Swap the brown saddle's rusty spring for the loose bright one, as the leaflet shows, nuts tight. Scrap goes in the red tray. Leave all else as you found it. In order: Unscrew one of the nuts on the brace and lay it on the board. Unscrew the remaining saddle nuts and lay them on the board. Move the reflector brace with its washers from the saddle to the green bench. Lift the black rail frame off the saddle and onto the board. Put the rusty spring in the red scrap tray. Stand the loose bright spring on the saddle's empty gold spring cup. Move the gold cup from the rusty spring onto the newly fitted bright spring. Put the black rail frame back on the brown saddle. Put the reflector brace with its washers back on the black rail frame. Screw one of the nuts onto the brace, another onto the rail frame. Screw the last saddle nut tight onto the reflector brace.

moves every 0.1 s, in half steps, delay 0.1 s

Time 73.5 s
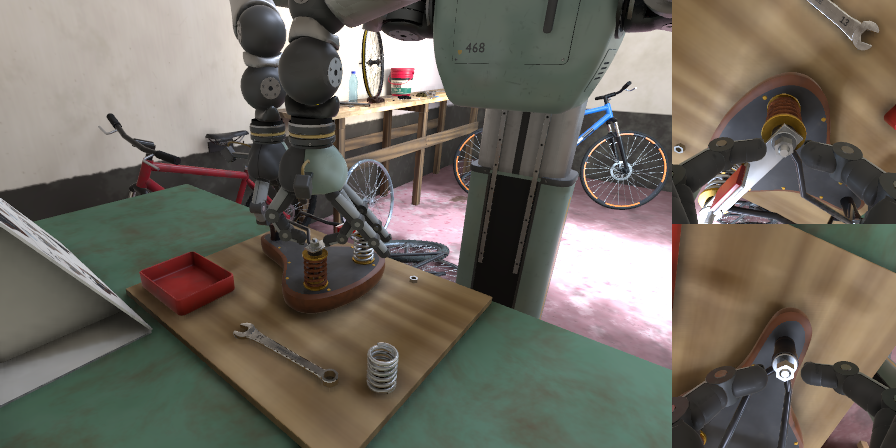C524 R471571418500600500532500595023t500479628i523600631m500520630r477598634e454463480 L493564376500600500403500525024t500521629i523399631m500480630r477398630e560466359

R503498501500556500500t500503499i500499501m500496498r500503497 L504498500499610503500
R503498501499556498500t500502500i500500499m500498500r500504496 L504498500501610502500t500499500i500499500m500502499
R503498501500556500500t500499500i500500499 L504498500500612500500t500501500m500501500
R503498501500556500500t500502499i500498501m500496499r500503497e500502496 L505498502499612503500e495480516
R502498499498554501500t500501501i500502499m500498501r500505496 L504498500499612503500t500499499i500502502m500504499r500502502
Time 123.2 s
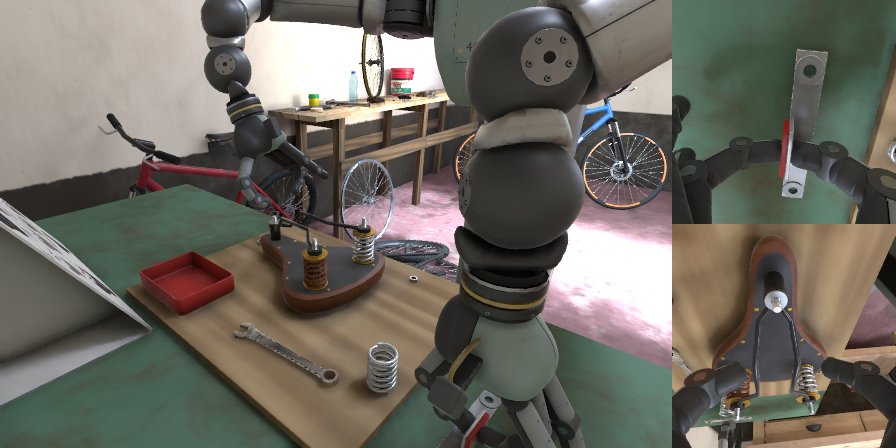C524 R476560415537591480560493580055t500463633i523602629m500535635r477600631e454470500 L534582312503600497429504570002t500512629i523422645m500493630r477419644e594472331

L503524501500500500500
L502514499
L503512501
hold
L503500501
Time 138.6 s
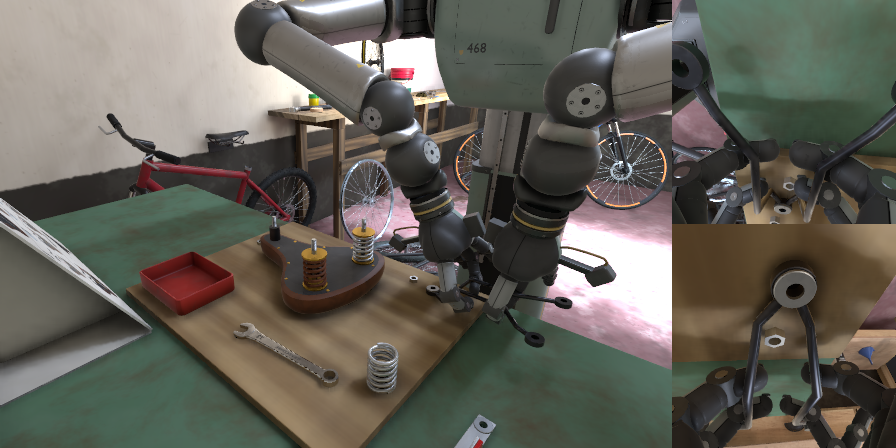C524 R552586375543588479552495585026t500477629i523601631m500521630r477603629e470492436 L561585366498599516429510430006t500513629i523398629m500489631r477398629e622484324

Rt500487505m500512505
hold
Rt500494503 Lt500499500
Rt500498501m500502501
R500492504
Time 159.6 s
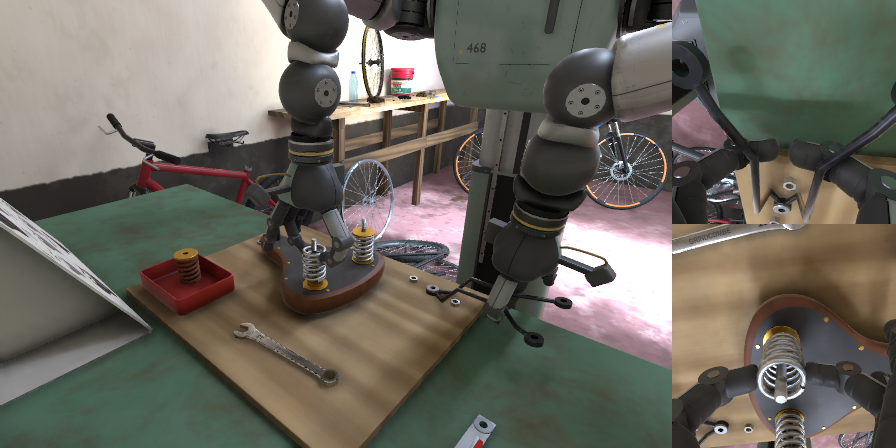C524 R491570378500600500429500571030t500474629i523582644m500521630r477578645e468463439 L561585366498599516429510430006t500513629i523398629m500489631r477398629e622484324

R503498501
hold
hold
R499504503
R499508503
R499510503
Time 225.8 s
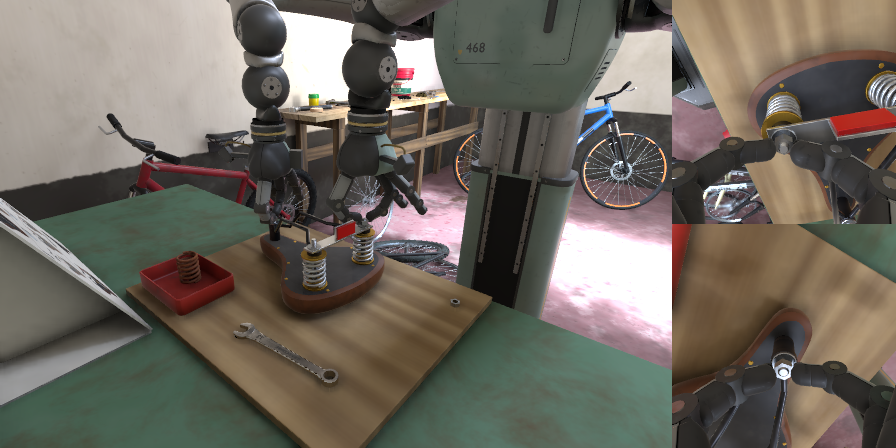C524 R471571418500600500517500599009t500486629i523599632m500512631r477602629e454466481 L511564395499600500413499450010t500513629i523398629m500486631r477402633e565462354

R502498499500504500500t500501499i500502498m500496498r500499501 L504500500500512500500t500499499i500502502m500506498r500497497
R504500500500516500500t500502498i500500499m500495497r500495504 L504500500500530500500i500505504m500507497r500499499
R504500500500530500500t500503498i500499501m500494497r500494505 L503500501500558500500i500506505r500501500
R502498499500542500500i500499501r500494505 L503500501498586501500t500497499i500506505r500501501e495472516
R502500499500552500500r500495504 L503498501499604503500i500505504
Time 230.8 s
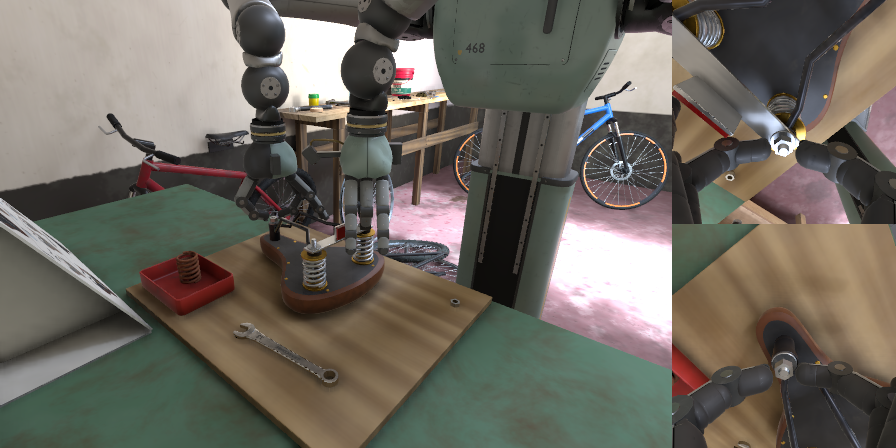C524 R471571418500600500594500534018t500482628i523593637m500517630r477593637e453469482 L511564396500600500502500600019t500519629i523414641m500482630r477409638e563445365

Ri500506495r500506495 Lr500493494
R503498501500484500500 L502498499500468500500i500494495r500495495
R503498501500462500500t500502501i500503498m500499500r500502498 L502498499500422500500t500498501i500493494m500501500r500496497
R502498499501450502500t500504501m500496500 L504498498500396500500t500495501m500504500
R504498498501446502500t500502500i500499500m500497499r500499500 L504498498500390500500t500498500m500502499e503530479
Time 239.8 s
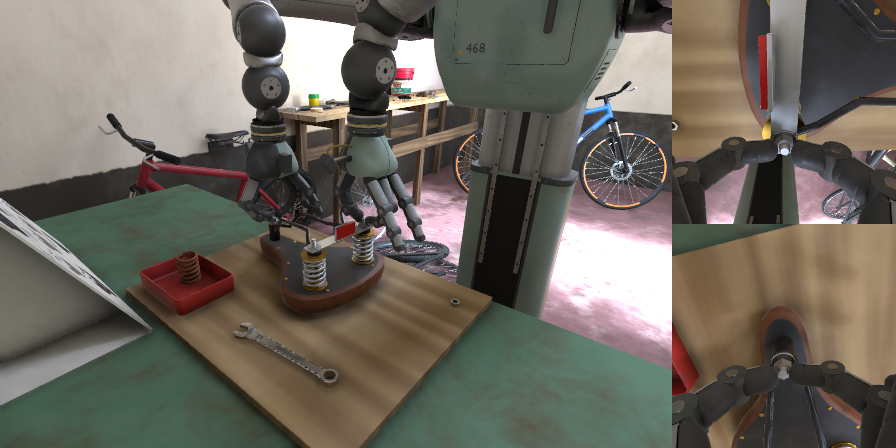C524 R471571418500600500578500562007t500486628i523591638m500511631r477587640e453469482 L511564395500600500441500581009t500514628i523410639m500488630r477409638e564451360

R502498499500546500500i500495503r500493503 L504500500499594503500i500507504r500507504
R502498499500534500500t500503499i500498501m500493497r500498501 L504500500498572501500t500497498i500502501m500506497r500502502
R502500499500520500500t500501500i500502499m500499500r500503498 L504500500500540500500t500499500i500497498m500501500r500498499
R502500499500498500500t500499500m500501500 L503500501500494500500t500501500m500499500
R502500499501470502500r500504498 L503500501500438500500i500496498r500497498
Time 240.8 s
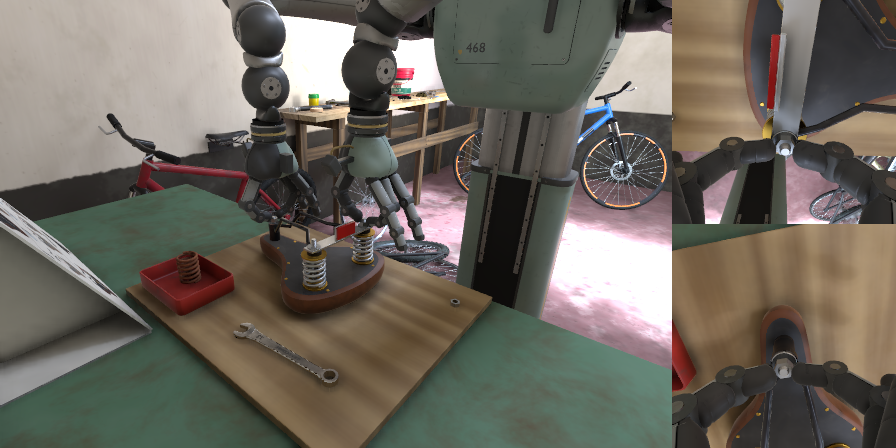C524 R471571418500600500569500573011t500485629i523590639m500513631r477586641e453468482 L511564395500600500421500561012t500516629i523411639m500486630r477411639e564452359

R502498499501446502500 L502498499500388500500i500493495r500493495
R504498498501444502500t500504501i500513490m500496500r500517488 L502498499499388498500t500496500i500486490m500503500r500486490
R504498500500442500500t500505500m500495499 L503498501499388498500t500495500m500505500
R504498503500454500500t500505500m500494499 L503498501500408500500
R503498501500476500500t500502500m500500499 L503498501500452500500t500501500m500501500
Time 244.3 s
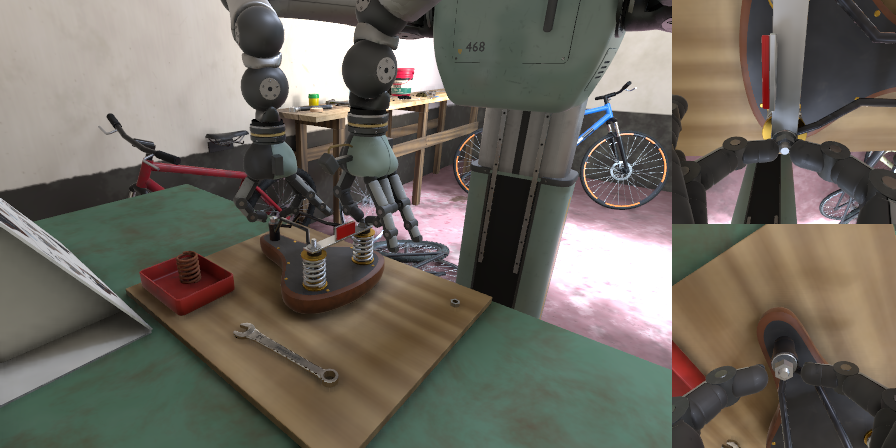C524 R471571418500600500589500546023t500479628i523602629m500520630r477600631e453469482 L511564395500600500432500573007t500514629i523420644m500489630r477413641e564452359

R504498500500446500500t500502500i500499501m500497499r500502498 L503502501500500500500t500501500m500498500r500499499
R502498499500446500500i500499500m500499500r500503497 Lt500502500
R502498499500446500500t500499500 Lt500505500m500495500r500498498
R503498501500446500500t500502499i500499501m500496499r500502498 Lt500506500
R503498501501446502500t500501501i500501499m500499501r500503497e502488495 Lt500504500i500496498r500493495
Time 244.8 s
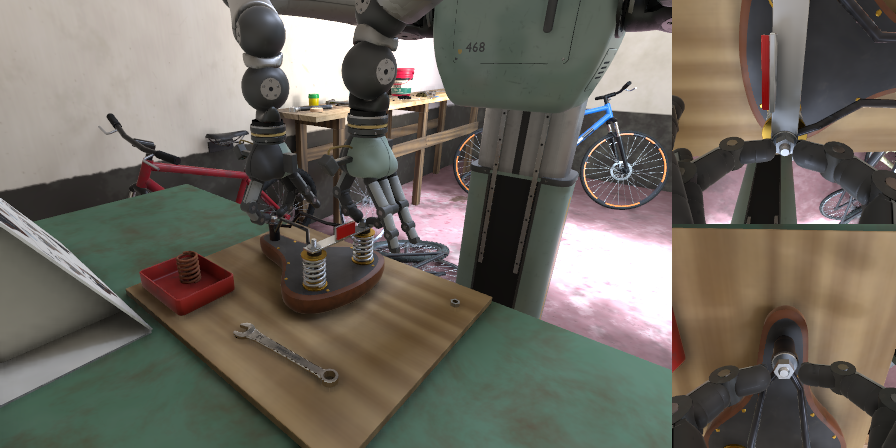C524 R471571418500600500554500584019t500481628i523601630m500518630r477599632e453468481 L511564395500600500432500573013t500516629i523418643m500486630r477417644e564452359

R503498501501446502500t500504501m500496501 Li500488493r500486490
R502496499500452500500t500504501m500496501 Li500485491r500488492
R503496501500470500500t500504500m500495500 Lt500499500i500487491r500489492
R503498501500486500500t500504500m500495500 Li500490492r500487490
R504498500500494500500t500504500m500495500 Lr500491492
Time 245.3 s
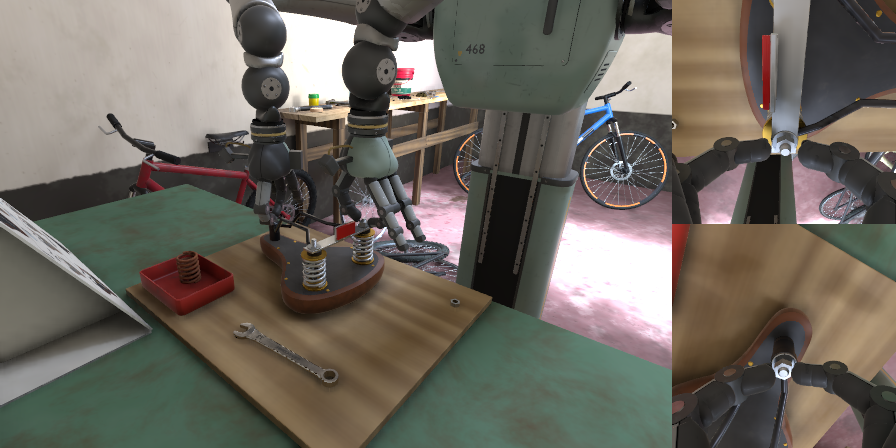C524 R471571418500600500518500598010t500485629i523602629m500512631r477598633e454466481 L511564395500600500432500573018t500519629i523403634m500483630r477407637e564452359

Rt500499499m500499499 L504498498500494500500t500502500i500492493m500497500r500492493
Rt500501498i500500501m500495497r500503497 L502498499500474500500r500496496
Ri500498502r500501499 L503498501500454500500t500498500i500495495m500502500r500495496
R502500499t500503498i500496504m500494497r500499500 L503498501500446500500t500498499i500498498m500504499r500496496
Ri500494505r500499500 L503498501500446500500t500499500m500500501r500495496e499512494
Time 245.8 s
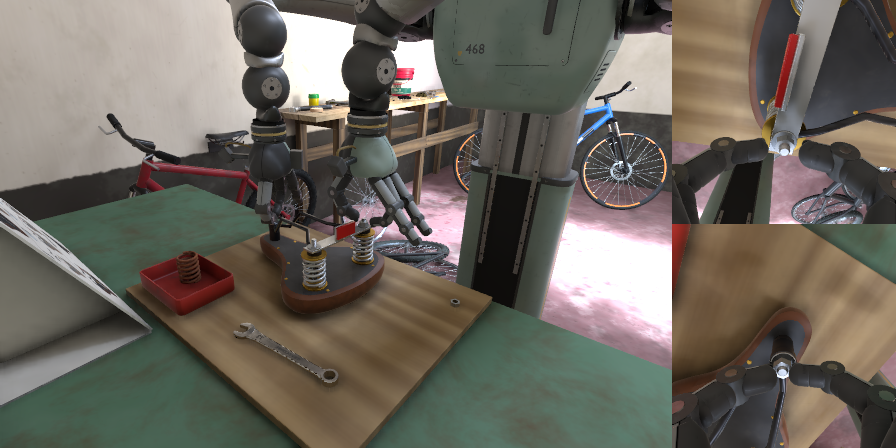C524 R471571418500600500516500599008t500486628i523602630m500511630r477597634e454466481 L511564395500600500417500555020t500519629i523399630m500482630r477401633e564454358

Ri500494505 L502498499500446500500t500498500m500502500
Ri500494505r500502499 L502498499500446500500t500499500m500502499r500497497
Rt500502499i500495504 L502500499500446500500t500501501m500501500
Rr500503498 L503500501500446500500t500498500m500503500r500498498
L503498501500444500500t500496501m500504501
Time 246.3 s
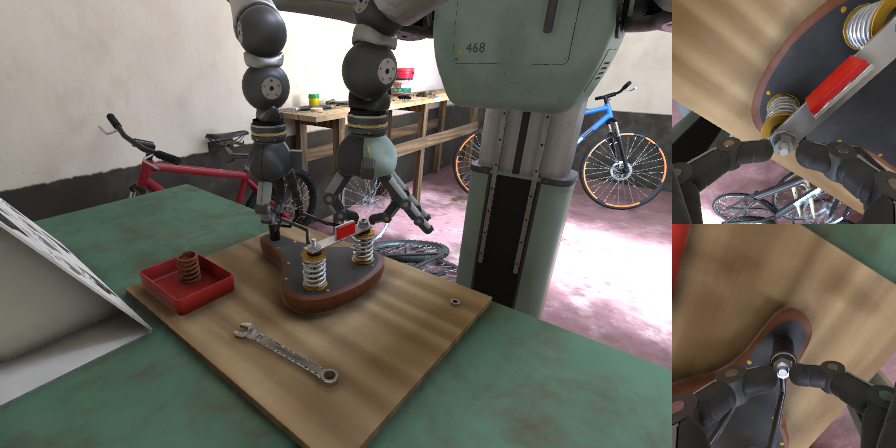C524 R471571418500600500516500599008t500486628i523594636m500511630r477595636e454466481 L511564395499600500400499507016t500518629i523400632m500485630r477401632e565458356

Rt500503499i500498501m500493497r500499501 L503498501502450499500
L502498499500470500500t500496500m500505500
Ri500498502r500498501 Lt500496500m500502500
Ri500496502m500492496r500498501 L503500501500500500500t500496500m500500499
Lt500500499m500503499
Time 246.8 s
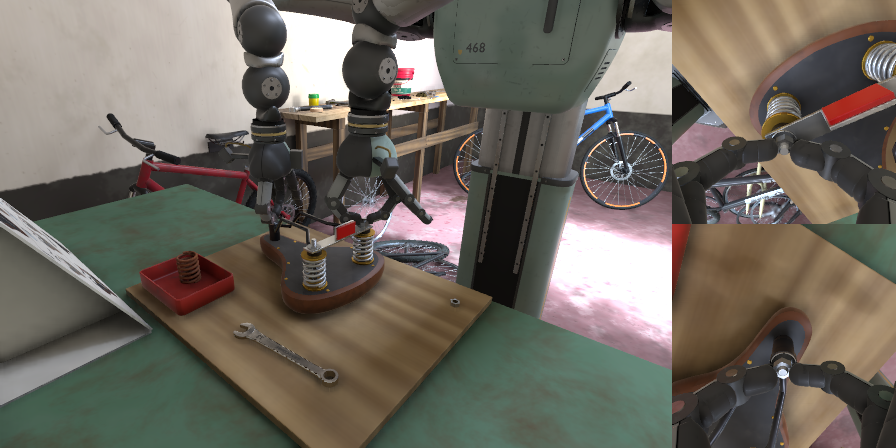C524 R471571418500600500516500599007t500486628i523592638m500511630r477594637e454466481 L511564395499600500402499478008t500514630i523400632m500488631r477400632e565461355

R502500499500502500500t500504498i500498501m500491495r500496503 Lt500498498i500499499m500506497r500499499
R502500499500510500500t500505498i500499501m500490495r500495503 L504500500500498500500t500499498i500501500m500507497r500501500
R502500499500524500500t500505497m500489494r500496502 Lt500498498
R502500499500538500500t500506497i500499500m500488494r500499500 L502500499
R502500499500550500500m500487493r500499500 Li500498498r500498498
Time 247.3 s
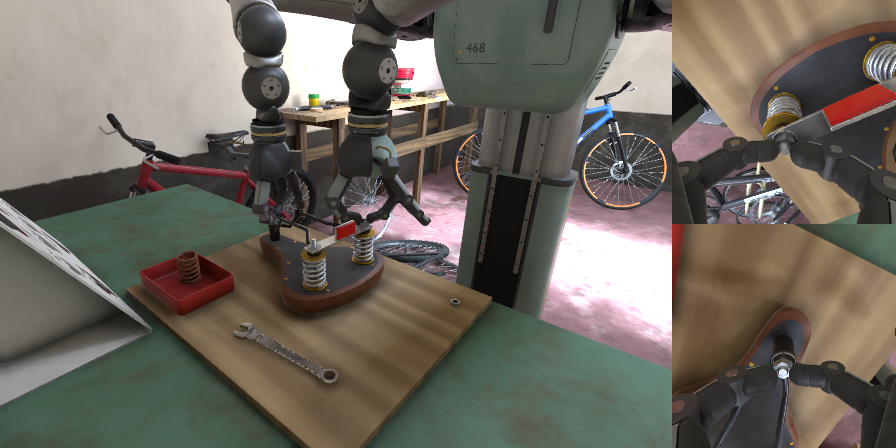C524 R471571418500600500528500596007t500486628i523588640m500511630r477588640e454466481 L512564395500600500403500477007t500514629i523404635m500489630r477404635e565461355

R502500499500554500500t500507496
R502500499500554500500m500486492r500498501 L502500499500514500500
R502500499500554500500t500508496i500499501m500485491 L502500499500552500500
R503500501498556501500r500498501e499502498 L502500499499586503500e496472515
R503500501498556501500t500509495i500498502m500484490r500498502 L502500499499602503500t500496498i500496497m500507497r500496497
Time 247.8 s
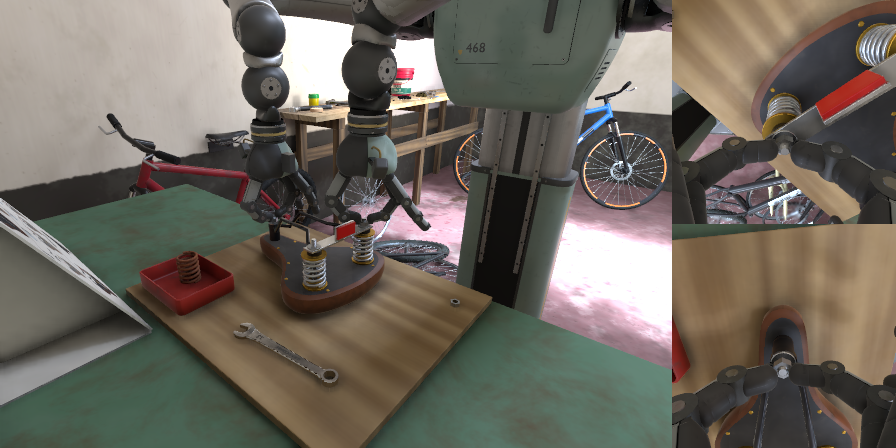C524 R471571418500600500570500571007t500486628i523587640m500511630r477587640e453468481 L512564395500600500400500502009t500514629i523406636m500488630r477406636e565460355

R503500501500552500500 L502500499500608500500i500497498m500508496r500497497
R501500502502546499500t500510494i500497502m500483489r500497502 L503500501500606500500
R501500502500538500500t500507496i500498501m500488493r500498501 L503500501501604502500t500494497i500499499m500510495r500499499
R501500502500522500500t500501499i500500499m500497498r500500499 L504500503501604502500i500501500r500504503
R501500502500510500500t500499500i500502499m500501500r500502498 L504500500501596502500t500494497i500501501m500510495r500506504
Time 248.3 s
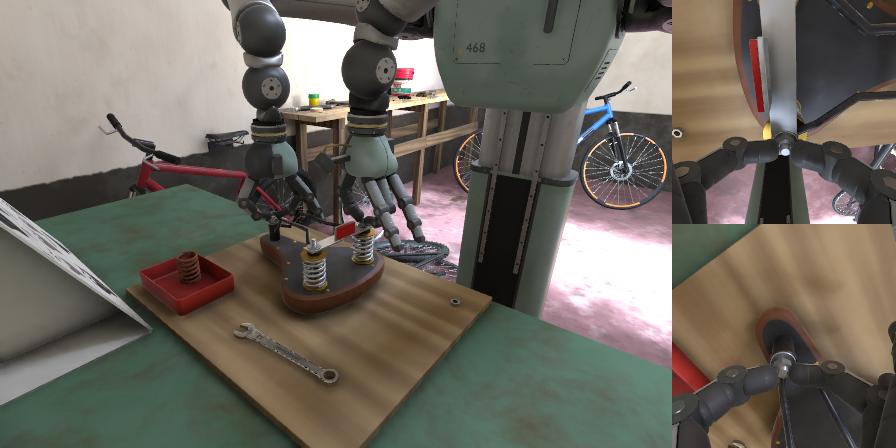C524 R471571418500600500593500536007t500486629i523584642m500511630r477584642e453469482 L511564395500600500447500585008t500514629i523404635m500489630r477403634e564451360

L504500500500568500500t500493496i500503502m500511494
Rt500498500m500501500r500502499 L503502501498542501500i500505504m500512493r500504503
Rt500498500m500502500r500501500 L503502501500530500500t500492495i500503502m500513493r500503502
Rt500495500m500504500 L503502501500522500500t500491495i500503502m500514492r500503502e498490510
Rt500494500i500506496m500509500r500506496
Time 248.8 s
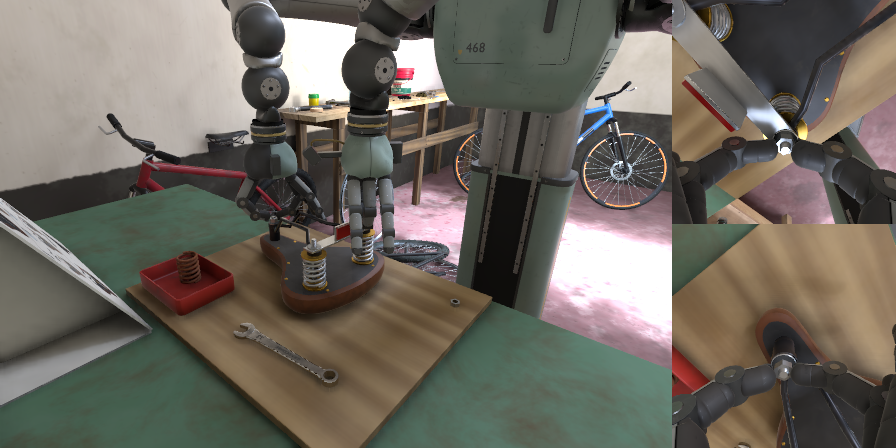C524 R471571418500600500594500534011t500485628i523587641m500513630r477587640e453469482 L511564395500600500495500600009t500515629i523408638m500488631r477410639e563447363

Ri500510493m500507500r500510493 Lt500490494i500503502m500516491r500503502
Ri500511492m500504500r500511492 L503502501500500500500
Ri500510492r500509494 Lt500489494i500504502m500517490r500504502
Ri500507494r500506496
R504498498500492500500t500499501i500505496r500505496 Lt500492496i500501501m500512494r500501501
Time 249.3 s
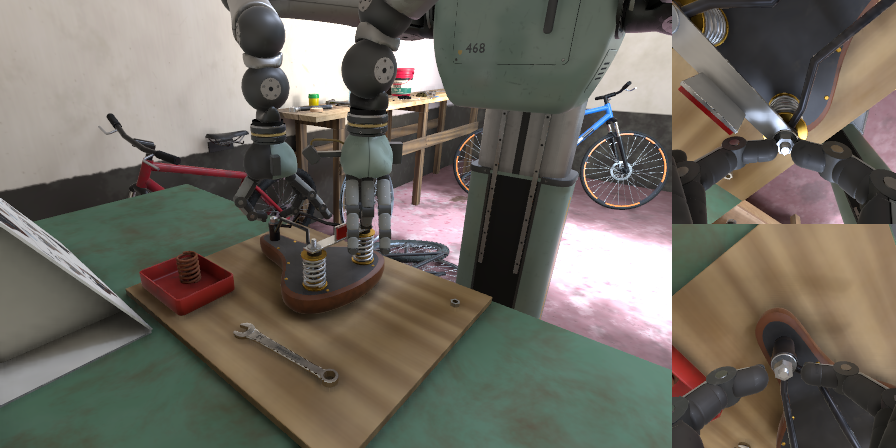C524 R471571418500600500594500534023t500479628i523598633m500520630r477599632e453469482 L511564395500600500498500600009t500514629i523412640m500488631r477415642e563445364

R504498498500472500500i500503497 Lt500498499i500498499m500503499r500498499
R503498501501454502500t500503501m500498501r500502498 Lt500501500m500499500
R503498501501446502500t500502500m500498500e501492493 Li500499499
R503498501500446500500t500503499i500500501m500497499r500500501 Lt500502500
R502498499500446500500t500501500i500501500m500498500r500501500 L504500500t500502500m500498500
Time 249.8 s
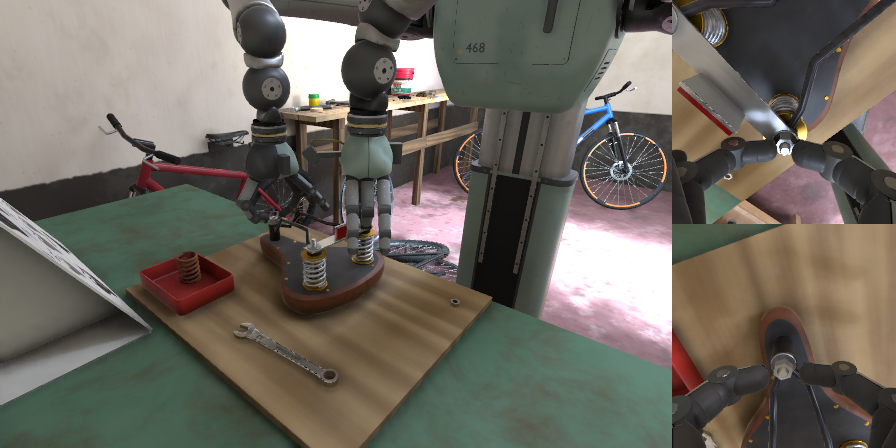C524 R471571418500600500577500564020t500480629i523602629m500518631r477602629e453469481 L511564395500600500498500600010t500515629i523411639m500487630r477414641e563445364

R503498501500446500500t500499500m500499500 Lt500505500m500496500
R503498501500448500500t500502499i500498502m500496499r500499501 Lm500495500
R503498501501446502500t500501500i500499500m500499500r500500499e503488492 Lt500503500i500496498m500497500r500495497
R503498501501446502500t500505500m500495500 Lt500501500i500492494r500490493
R504496498500452500500m500496501 Li500490493r500488491
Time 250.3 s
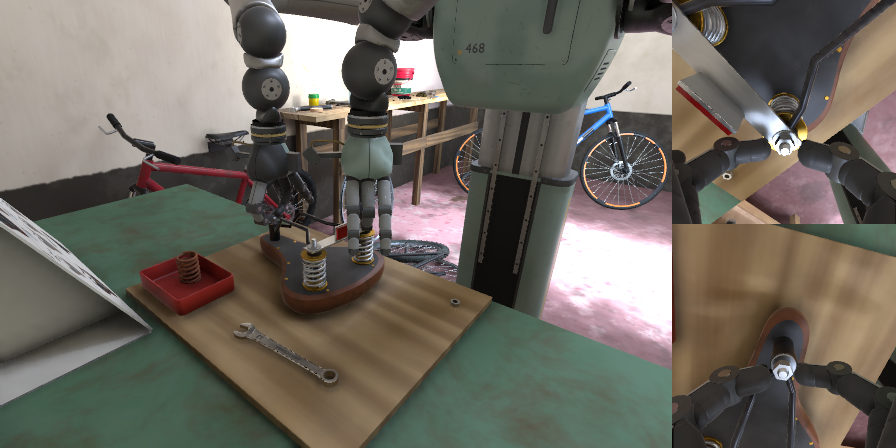C524 R471571418499600500536500593016t500482629i523600631m500515630r477602630e454467481 L511564395500600500498500600019t500519629i523408638m500483631r477412640e563446364

R504498500500470500500t500504500 Li500495496r500489492
R503498501500486500500t500504500m500495500 Lt500499500i500492493r500492494
Rt500504500m500501500
Rt500499500m500499500 L503500501500490500500t500502500i500496496m500498500
Rt500501498i500504497m500495497r500504497 L503500501500458500500i500496496r500499499
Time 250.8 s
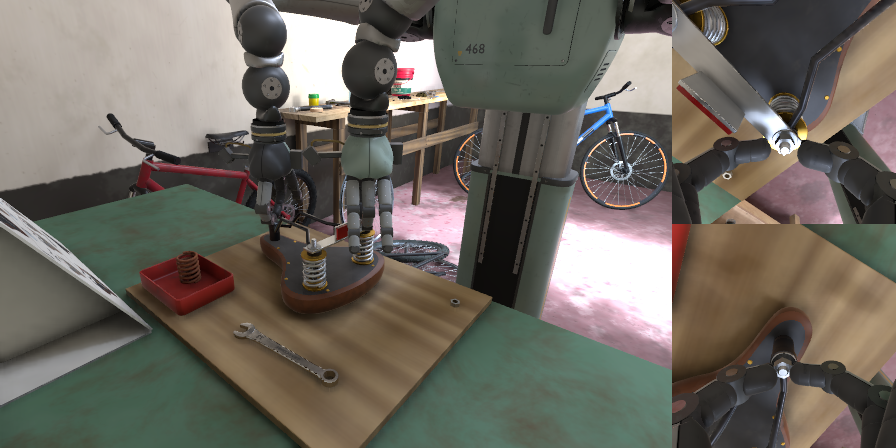C524 R471571418500600500517500599008t500486629i523598633m500512631r477598633e454466481 L511564395500600500497500600018t500519629i523400632m500483631r477398630e563446364

Ri500501499m500493497r500501499 L500498500500430500500t500498500i500497497m500502500
Rt500502498i500499500r500499500 L501496502500418500500i500497497m500504499r500501500
Ri500498502r500497502 L503498501500418500500t500499500i500496497m500501500r500499499
Ri500495504r500495504 L502498499500418500500m500501500
Ri500494504r500495504 L502500499500418500500t500498499i500497497m500503499r500498498
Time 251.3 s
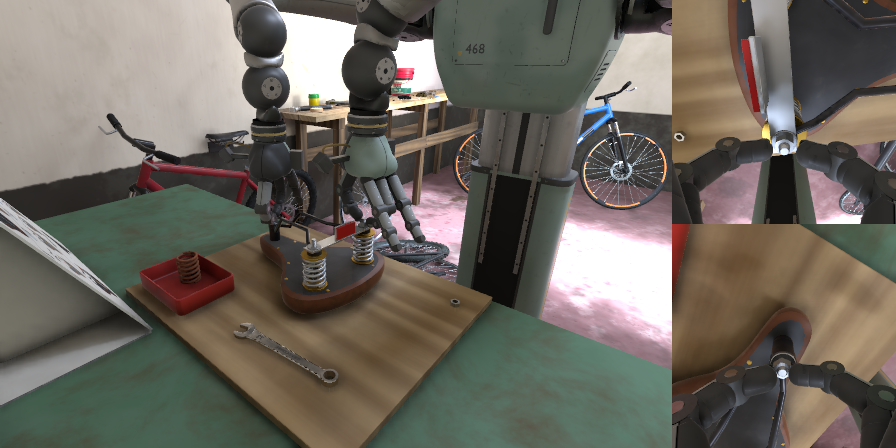C524 R471571418500600500517500599008t500486628i523598633m500511630r477597633e454466481 L511564395500600500436500577016t500518629i523400632m500484630r477400632e564451360

Ri500496503r500494504 L503500501500418500500t500499500i500498498m500501500r500497497
Ri500498502r500496502 L503498501502416499500i500500499m500502499r500498498
Ri500498501r500498501 L503498501502416499500i500499499m500499501r500497497e500520491
L503500501500424500500t500497501m500503501
Ri500500499r500500501 L503498501500456500500t500495500m500504501
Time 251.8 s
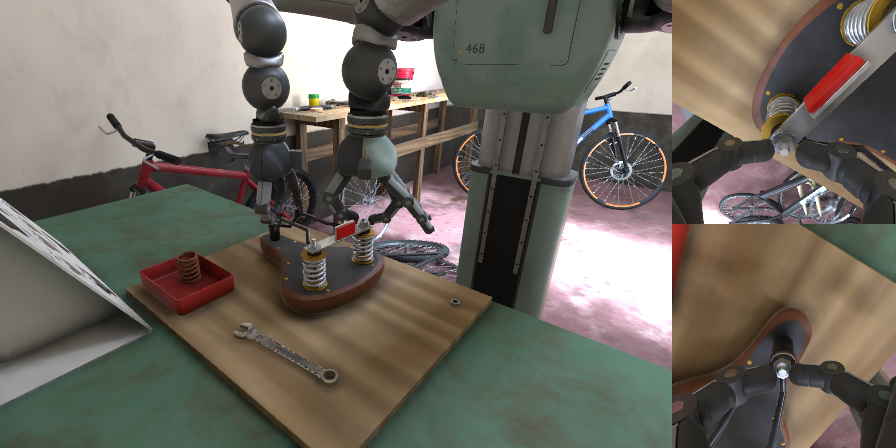C524 R471571418500600500517500599007t500486628i523592638m500511630r477591638e454466481 L511564395500600500400499509014t500518629i523398629m500485630r477401632e565458356

Rt500503499i500498501m500494497r500498502 Lt500495500m500505500
Ri500497502m500493497r500496503 L502498499t500495500m500505500
Rt500504498i500495503m500492496r500497502 Lt500501500m500501499
R502500499500502500500t500505498i500496503m500491495 Lt500498498i500502502m500506496r500497498
R502500499500510500500i500499501m500490495 L502500499500498500500i500504504r500499499
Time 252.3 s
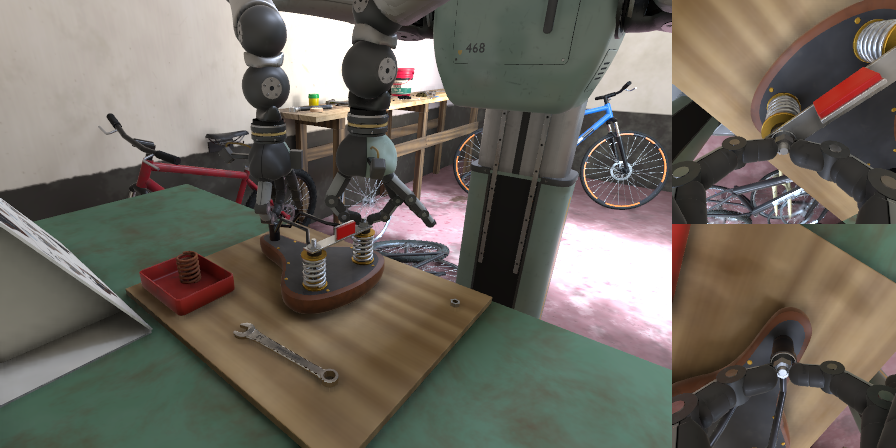C524 R471571418500600500517500599007t500486628i523588640m500511630r477589640e454466481 L511564395500600500400500497008t500514629i523397629m500488631r477401632e565459355

R502500499500522500500t500506497m500489494r500500499 Li500505504m500507497
R502500499500538500500i500501499m500488494 Li500505504r500501501
R502500499500548500500m500487493 Lt500497499i500502502m500507497r500504503
R502500499500554500500t500507496m500486492r500500501 Lt500496498i500504503m500508496
R502500499500554500500i500499500r500499501 L502500499498512501500i500504503r500503502
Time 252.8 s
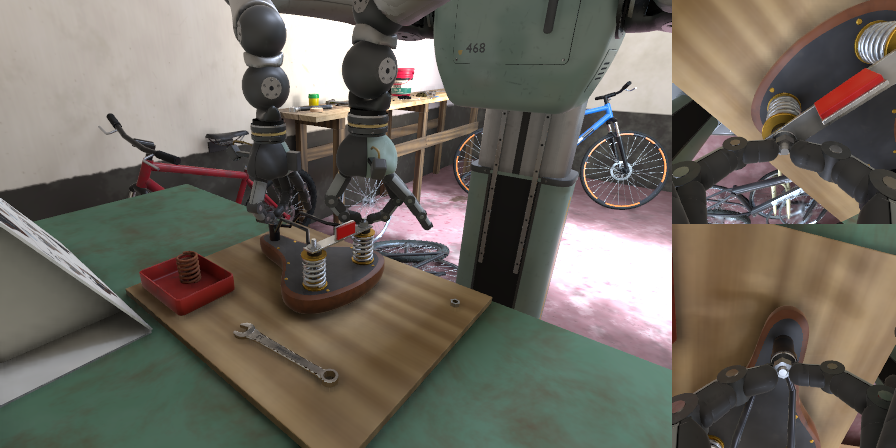C524 R471571418500600500546500589007t500486628i523588640m500511631r477588639e453467481 L512564395500600500400500496007t500514629i523402633m500489631r477402633e565459355

R502500499500554500500t500508496i500499501m500485491r500498502 L502500499498546501500i500502502m500509495r500504503
R502500499500554500500t500508495i500498501r500499500e500502496 L502500499500578500500t500495497i500503502m500510495r500505503
R502500499500554500500t500509495i500498502m500484490r500499501 L503500501500592500500i500503502m500511494r500505504
R503500501500552500500i500497502m500483489 L503500501501596502500t500493496i500502501m500512494r500504503
R503500501500546500500m500482489r500497501 L502502499501596502500i500503502m500513493r500503502
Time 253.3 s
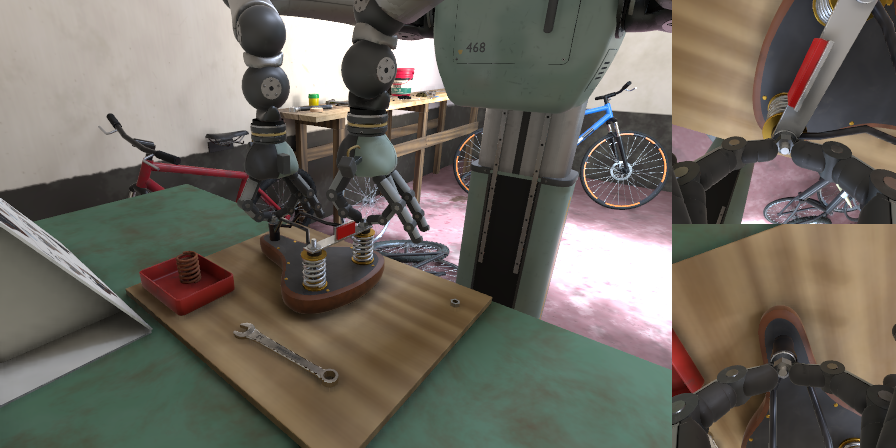C524 R471571418500600500583500555007t500486628i523586641m500511631r477588640e453468481 L512564395500600500414500551009t500514629i523408637m500488631r477408637e564455358

R503500501500538500500t500507496m500488493r500498501 L503502501501596502500t500492495i500503502m500514492
R503500501500522500500t500502499i500501499m500497499r500501499 L504500503498596501500i500504503m500514492r500502501
R503500501500510500500t500499500m500501500 L505500502498588501500t500492495i500504502m500514492r500503501
L505500502500564500500
Rt500498500m500502500 L504500500502542499500t500490494i500502501m500516491r500503502
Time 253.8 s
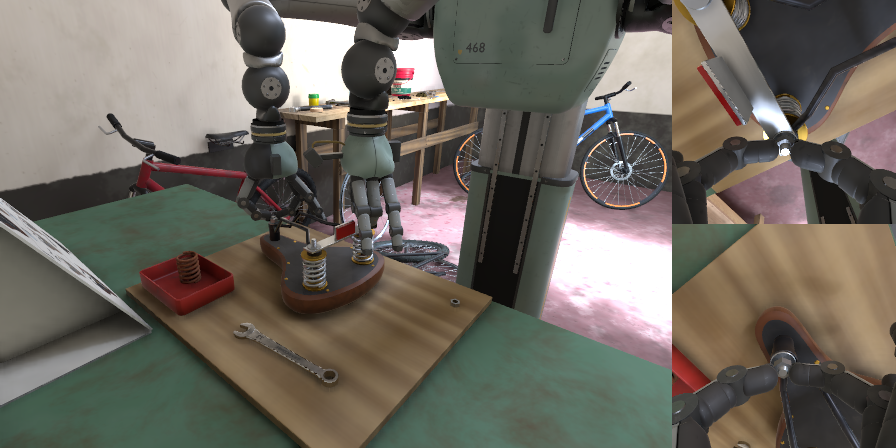C524 R471571418500600500594500534008t500486628i523585641m500511630r477587641e453469482 L511564395500600499481500598008t500514629i523412640m500489630r477413640e563448362

Rt500498500 L504502500501528502500i500503501r500502502
Rt500496500m500505500 L503502501501520502500t500489493i500503502m500517489r500503502
Rt500493500i500507496m500507500r500506496 L503502501500512500500
Rt500495500i500510493r500511493 Lt500488493i500503502m500519489
Ri500511492r500512491 Lt500488492m500519488r500502501
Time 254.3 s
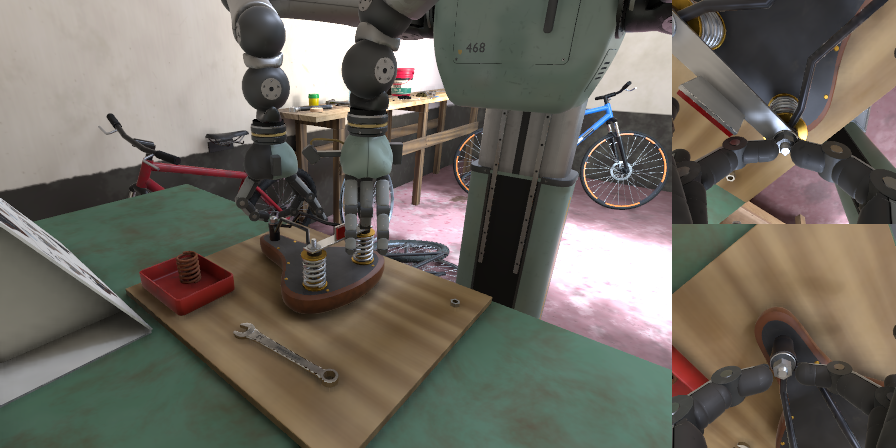C524 R471571418500600500594500534018t500481629i523589639m500517630r477590639e453470482 L511564395499600500502500600008t500514629i523416642m500489630r477416642e563446364

Ri500510492r500510493 Lt500487492i500503501m500520487r500503501
R502498499500492500500i500508494r500506495 Lt500491495m500514492r500502501
R500498500500472500500 Lt500498499i500499500m500504499r500499500
R501498502501454502500t500504501i500503498m500497500r500502498 Lt500501500i500497499m500500501r500498499
R503498501501448502500t500501500m500499499e500490496 Li500498499m500499500
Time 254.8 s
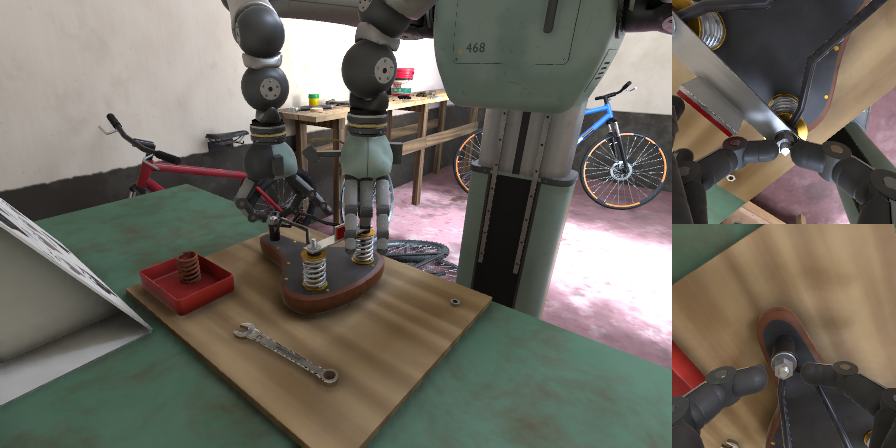C524 R471571418500600500588500547023t500479628i523602630m500519631r477602630e453469482 L511564395499600500502500600008t500514629i523418643m500489631r477417643e563446364

R503498501500446500500t500503499i500498502m500496498r500498501 Lt500502500
R503498501500446500500t500501500i500501500m500498500r500501499 Lt500502500m500498500
R503498501500446500500t500499500m500499500 Lt500505500m500495500
R503498501500446500500t500502499i500498501m500496499r500499502 L504498500m500495500
R503498501501446502500t500501501i500499500m500499501r500501500e503488492 Lt500503500i500498499r500498499
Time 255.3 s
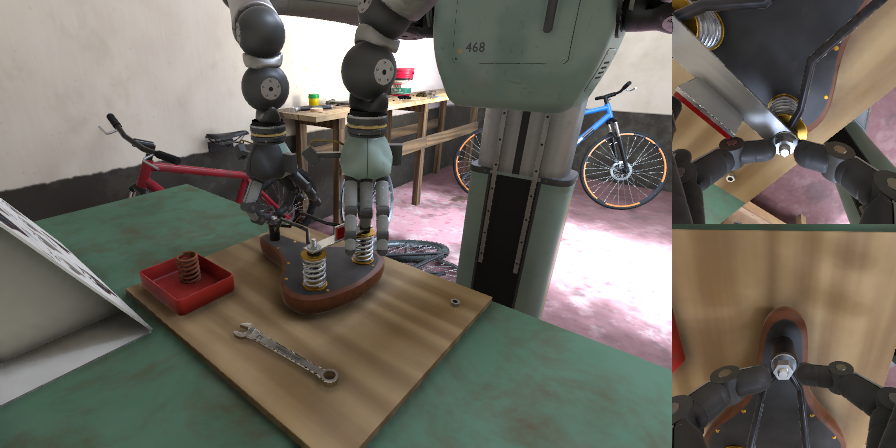C524 R471571418500600500555500584017t500481629i523602629m500516630r477602629e453468482 L511564395500600500502500600014t500517629i523417642m500486631r477417642e563446364

R503498501501446502500t500504501i500501499m500496501 Lt500501500i500490494r500490494e498498505
R504496498500452500500t500504501m500496501 Li500486491r500488492
R504496498500470500500t500505500m500495500 L503498501i500485490r500487492
R503498501500486500500t500504500m500495500 Li500490492r500490493
Rt500504500m500500499 Li500494495r500492494
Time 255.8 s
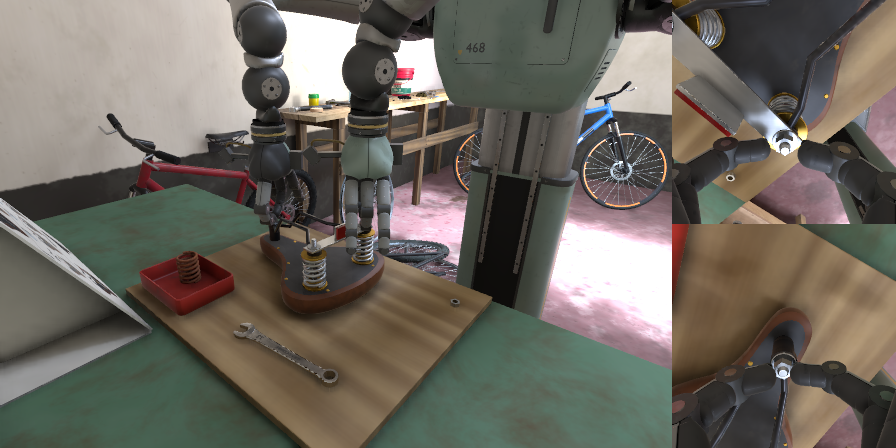C524 R471571418500600500518500598009t500486629i523600631m500512631r477601630e454465481 L511564395500600500502500600019t500519629i523402633m500483631r477404634e563445364

Rt500500499i500502498m500497498r500501499 L503498501500486500500t500502500i500497498m500498500r500496496
Rt500502498i500499500m500494497r500499501 L503498501500444500500i500498498r500496496
Ri500498502r500497502 L502498499500406500500t500497500i500496496m500503500
Ri500498502r500497503 L500498500500390500500t500498500i500498498m500504499r500497497
R502500499t500503498i500499501r500497502 L502498499502390499500t500499500i500498498m500501500r500496496
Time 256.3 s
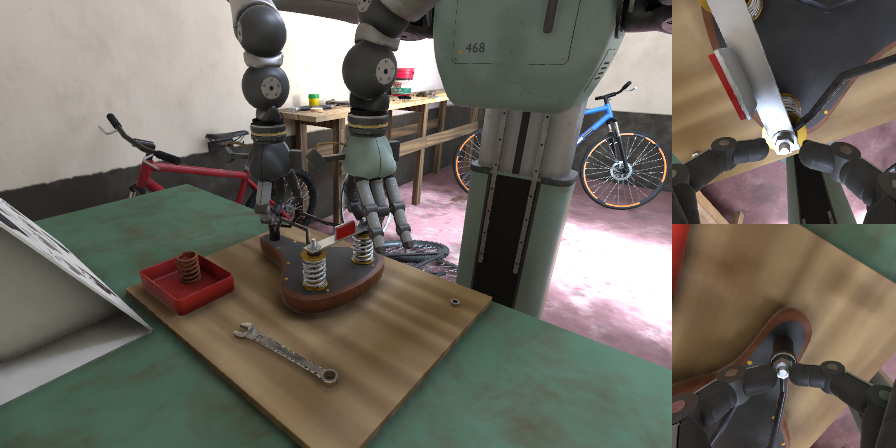C524 R471571418500600500517500599007t500486629i523597634m500511630r477599633e454465481 L511564395499600500454500589019t500519629i523399630m500483631r477401633e564449361

Rr500495504 L503498501502390499500t500498500m500501500
Ri500498501m500494497 L503500501499388498500t500498499i500501501m500503499r500496497
Rt500504498i500497502m500493497r500494504 L503500501499390498500t500501500i500499500m500500501r500496496e498528492
Ri500497502m500492496r500495503 L503498501501388497500t500498500m500503500
Rt500505497i500494504m500491496r500495503 L502498499500388500500t500496501m500504501
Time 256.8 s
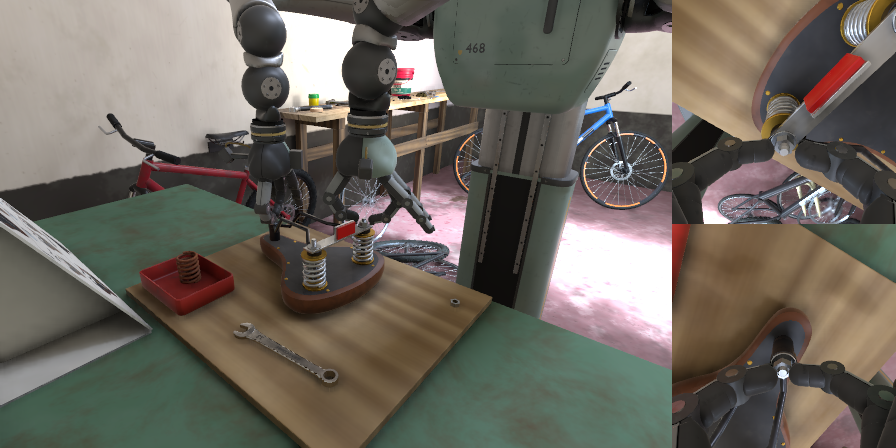C524 R471571418500600500517500599007t500486629i523595636m500511630r477592637e454466481 L511564395500600500400500506015t500518628i523397629m500485630r477399631e565458356

Ri500493504m500490495r500493504 L502500499500398500500m500505500
L503500501500442500500t500496500m500501500
Rt500506497i500493504m500489495r500493504 L501498502500482500500t500496500m500499500
Ri500493504r500493504 Lt500496500
L503500501t500496500
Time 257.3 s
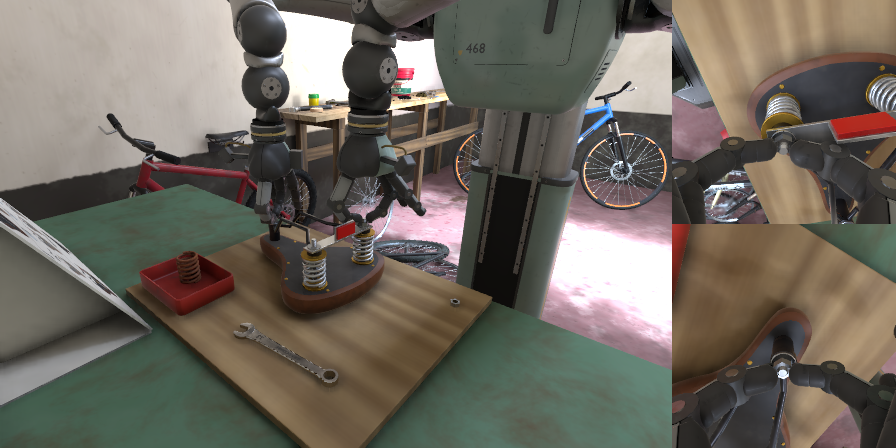C524 R471571418500600500517500599007t500486629i523586641m500511630r477584642e454466481 L511564395499600500414499450009t500513629i523399630m500487631r477398629e565464354

Ri500493503r500495502 Lt500500499i500499499m500504498r500501501
Rt500506496m500489494r500498501 Lt500499498i500501501m500507497r500502502
R502500499500506500500t500509494i500499501m500485491r500500499 L504500500500500500500i500502502r500503503
R502500499500516500500i500502499m500484490r500503499 L504500498500498500500t500497498r500504503
R502500499500530500500t500510494i500503499m500483490r500503498 Li500502502m500506497r500505504
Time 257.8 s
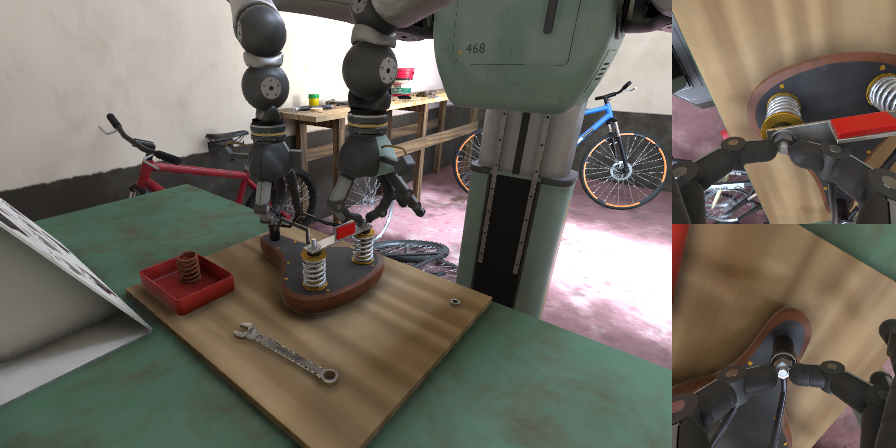C524 R471571418500600500520500598007t500486629i523580644m500511630r477579645e454466481 L511564395499600500414499450008t500513629i523400632m500488630r477400631e565464354

R502500499500544500500m500482489r500503499 Lt500496498m500507497r500506504
R502500499500552500500t500511493 Lt500495497i500502502m500508496
R502500499500554500500m500481488 L504500498500502500500m500509496r500504503
R502500499500554500500 L504500498500528500500
R502500499498554501500t500512492i500498501m500480487r500498501 L504500498500566500500t500494496i500502501m500510494r500502502
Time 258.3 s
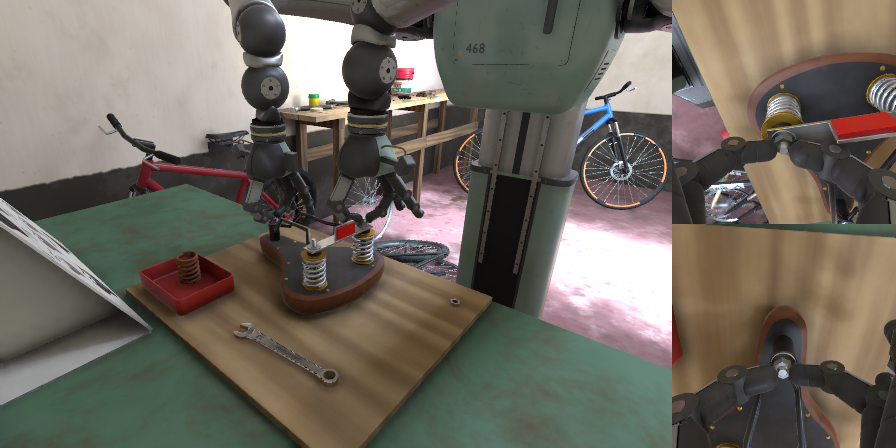C524 R471571418500600500559500581007t500486629i523582643m500511630r477582643e453467481 L511564395499600500413500452008t500513629i523403634m500488631r477406636e565464354

R502500499498554501500e499502498 L504500498500590500500t500493496i500501501m500512494r500503503e496472513
R502500499500554500500t500513492i500497501m500478486r500497501 L503500501499596503500i500501501r500504503
R502500499500550500500 L503500501499598503500t500492495m500513493r500504503
R502500499500544500500t500512492i500498501m500480487r500498501 L503502501500598500500t500491495r500501501
R500500500500530500500t500506497i500501500m500490495r500501500 L503500501500596500500t500491494i500501500m500513492r500502501
